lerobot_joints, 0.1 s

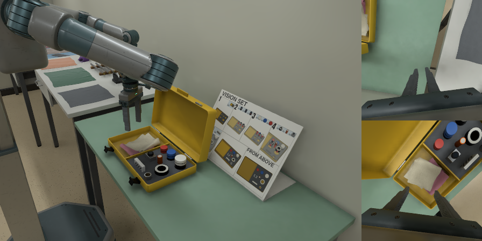R joints 63 45 -100 126 -122 79 -36, 410 -198 112, -2 -1 -100, -85 -53 2, 85. L joints 72 30 -91 98 73 -82 -93, 587 126 167, 0 0 -100, -31 95 0, 24. Torso joints 911. Base. Camera -88 -1262 743, 52 72 -47, 81 -58 1
{"right_j1.pos": 63.4, "right_j2.pos": 44.9, "right_j3.pos": -100.1, "right_j4.pos": 125.7, "right_j5.pos": -121.8, "right_j6.pos": 79.4, "right_j7.pos": -36.3, "right_grip.pos": 66, "left_j1.pos": 71.7, "left_j2.pos": 30.2, "left_j3.pos": -91.3, "left_j4.pos": 98.1, "left_j5.pos": 72.8, "left_j6.pos": -82.0, "left_j7.pos": -92.7, "left_grip.pos": 19, "t1.pos": 910.8, "forward.pos": 0.0, "left.pos": 0.0, "turn_left.pos": 0.0}

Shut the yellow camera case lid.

{"right_j1.pos": 64.1, "right_j2.pos": 45.3, "right_j3.pos": -99.8, "right_j4.pos": 126.5, "right_j5.pos": -122.0, "right_j6.pos": 79.5, "right_j7.pos": -37.1, "right_grip.pos": 66, "left_j1.pos": 71.7, "left_j2.pos": 30.2, "left_j3.pos": -91.3, "left_j4.pos": 98.1, "left_j5.pos": 72.8, "left_j6.pos": -82.0, "left_j7.pos": -92.7, "left_grip.pos": 19, "t1.pos": 910.7, "forward.pos": 0.0, "left.pos": 0.2, "turn_left.pos": 0.0}
